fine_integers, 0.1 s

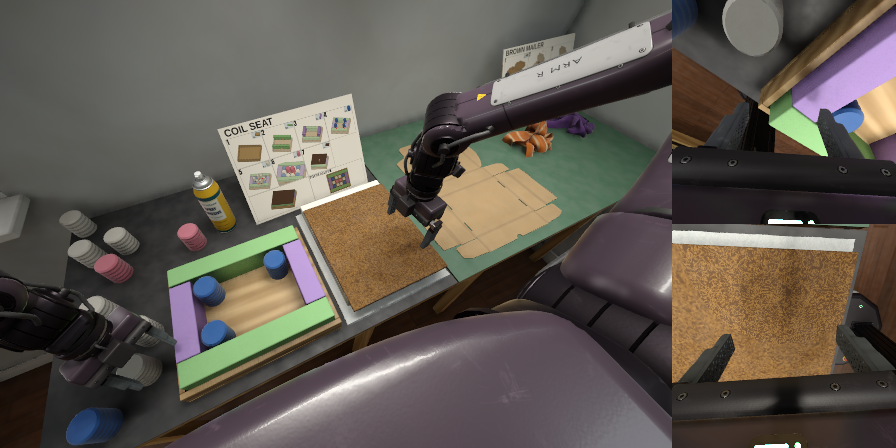R 384 -350 174, 0 0 -100, -99 -13 0, 110. L 349 252 125, -22 -21 -95, 63 -77 2, 74. Base. Head -25 54. Camera 121 -31 691, 53 -25 -81, -43 -90 0
38360,-34962,17416,23589,-20731,-81,11000,34870,25182,12543,28140,10028,-4268,7357,0,0,0,-4421,9364

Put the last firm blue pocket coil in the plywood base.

38383,-34982,17404,23580,-20724,-91,11000,33754,30173,12416,28977,9471,-2890,7357,1,-5,-2,-4421,9363
